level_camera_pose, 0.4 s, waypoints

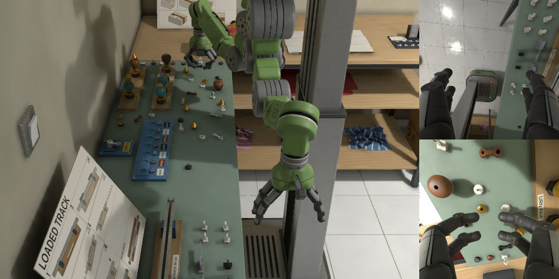R -43 953 1979, -1 100 0, -97 -1 25, 29, tips 19 -23 130, 18 22 130, -18 23 130, -18 -22 131. L 178 806 894, 0 100 0, -100 0 -6, 126, tips 18 74 147, 18 -74 147, -18 -74 147, -18 74 147. Base. Camera 1016, 0 56 83, 100 1 0
R489738745499600500403499525029t500500500i500500500m500500500r500500500 L545702473500600500400500494126t500500500i500500500m500500500r500500500 B500500500

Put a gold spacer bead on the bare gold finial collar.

R495741745500600501429499571029m500499500
